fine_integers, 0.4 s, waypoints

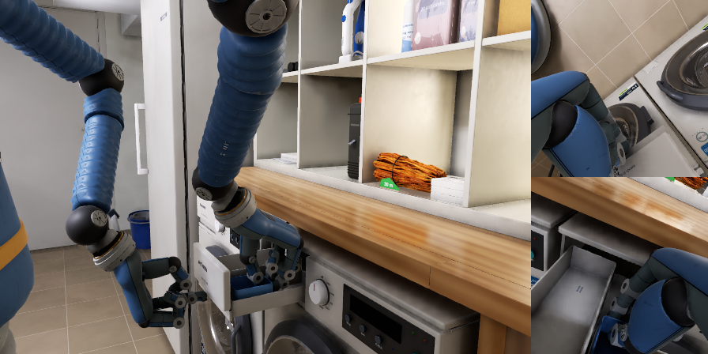R 648 228 767, 3 18 -98, 100 -7 2, 1, tips 26 59 198, 42 85 200, 11 87 199, -19 69 90. L 507 310 726, 96 -10 -25, 25 -5 97, 0, tips 37 -70 129, 32 -77 199, 10 -70 120, -18 -64 107. Camera 231 -592 1162, 45 88 -15, 89 -45 0
64820,22768,76677,-22062,-20629,-2207,82,2627,5935,19770,4155,8497,19958,1096,8717,19929,-1865,6898,9038,50745,30980,72575,14679,12911,10312,0,3662,-7050,12857,3179,-7715,19854,1042,-6972,11997,-1816,-6431,10706

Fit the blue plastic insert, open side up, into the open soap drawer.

64839,22704,76750,-21994,-20723,-2300,2235,2623,5111,19765,4142,9972,19945,1098,9973,19921,-1865,6598,9938,50772,31019,72526,14675,12913,10313,0,3689,-6985,12856,3152,-7596,19836,1040,-6972,11987,-1818,-6431,10695
